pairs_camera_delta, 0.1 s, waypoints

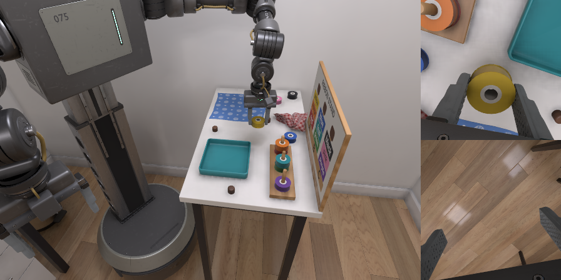R -274 161 465, 6 77 63, 68 -49 54, 110. L 180 -71 947, 6 77 63, -100 -1 10, 49. Base. Camera 1451, -6 -77 -63

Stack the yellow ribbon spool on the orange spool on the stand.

R: position x=+0 y=-1 z=+0 | L: position x=+55 y=+19 z=-46 rotation rx=-0.3 ry=-0.7 rz=-0.3 grip=-4 | base forward=+0 left=+0 turn_left=+0.0
